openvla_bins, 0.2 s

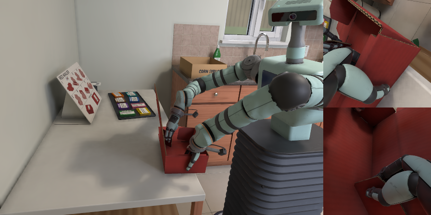R 33 147 1062, -21 88 43, -47 29 -83, 0, tips 14 35 104, 18 46 105, 6 43 104. L 99 231 890, -32 93 16, 12 21 -97, 8, tips 14 -30 103, 17 -49 104, 4 -52 104. Base. Camera 1359, 5 -93 -36

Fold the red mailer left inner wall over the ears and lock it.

127 126 127 128 128 128 0 126 114 138 130 138 134 128 133 131 128 128 128 128 128 128 31 127 133 130 129 125 130 128 126 129 128 128 128
